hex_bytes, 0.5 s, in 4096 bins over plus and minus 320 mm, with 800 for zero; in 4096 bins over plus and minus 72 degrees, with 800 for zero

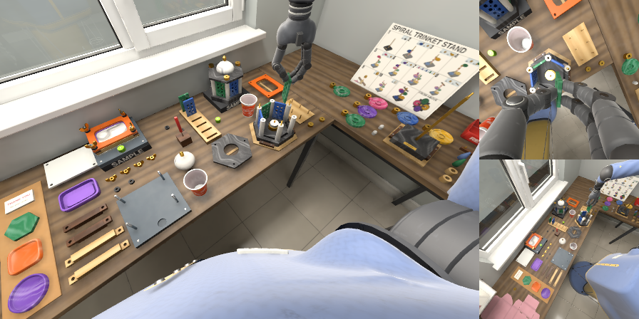R 175 374 611, 7 100 1, 100 -7 3, 3, tips 0 -13 177, 15 13 178, -15 12 178. Base. Camera 649, 0 83 56, 100 0 0

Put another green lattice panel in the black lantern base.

7DD8BD90E7F9802770FFF800800800800800800800800800800800800
